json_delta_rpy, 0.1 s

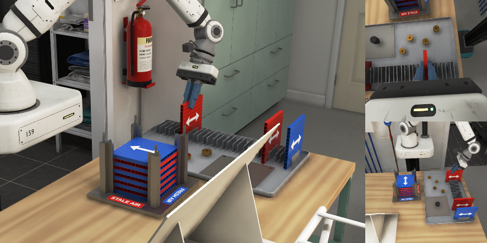R 451 317 116, 0 -51 -86, -100 0 0, 8. Base. Camera 1181 -1059 643, -45 82 -35, 87 49 3

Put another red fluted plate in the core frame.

{"arm": {"position": {"x": 0.2, "y": 0.0, "z": 7.9}, "grip": 0.05}}
